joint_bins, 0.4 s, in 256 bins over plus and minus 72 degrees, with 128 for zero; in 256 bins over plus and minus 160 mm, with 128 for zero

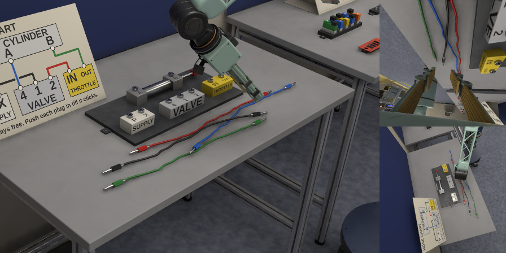R joints 32 57 79 -8 87 -8, 604 -407 100, -64 24 -73, -35 -94 0, 53. Torso joints 155. Camera 1991 543 977, -65 -55 -52, -68 73 8

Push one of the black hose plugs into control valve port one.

127 130 134 126 119 126 41 128
